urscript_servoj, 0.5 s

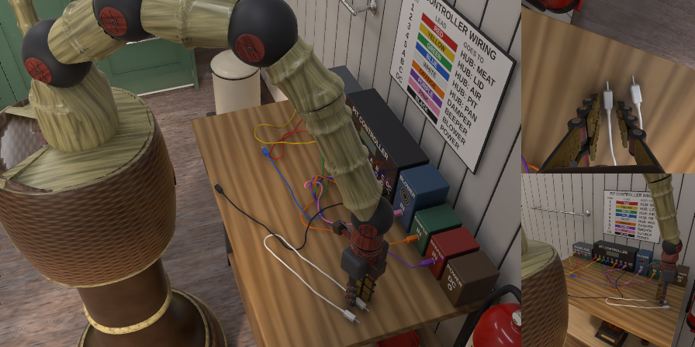R joints 37 55 26 74 0 25 32, 536 -380 26, 0 0 -100, -93 -37 0, 23. Torso joints 409. Base. Camera 160 -952 1088, 19 68 -71, 96 -29 -3
servoj([0.6446, 0.9643, 0.4453, 1.2876, -0.0030, 0.4372, 0.5547])
rq_move(211)
set_torso([0.409])
set_base([0.000, 0.000, 0.0000])

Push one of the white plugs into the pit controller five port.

servoj([0.6445, 0.9658, 0.4452, 1.2864, -0.0030, 0.4378, 0.5551])
rq_move(255)
set_base([0.000, 0.000, -0.0003])
